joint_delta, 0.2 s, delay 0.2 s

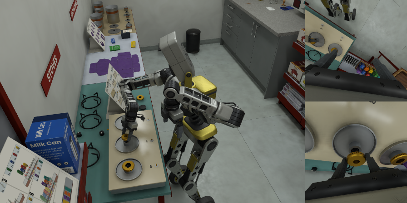R joints 73 34 -79 116 57 -89 69, 441 -77 151, 37 7 -93, -18 98 0, 54. L joints 162 54 -124 94 -49 115 -143, 330 310 490, 0 0 -100, 0 100 0, 110. Torso joints 432. Base. Camera 750 1030 1285, -33 -72 -61, -88 46 -6

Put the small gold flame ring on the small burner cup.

R475503484495468521501490 B500500500
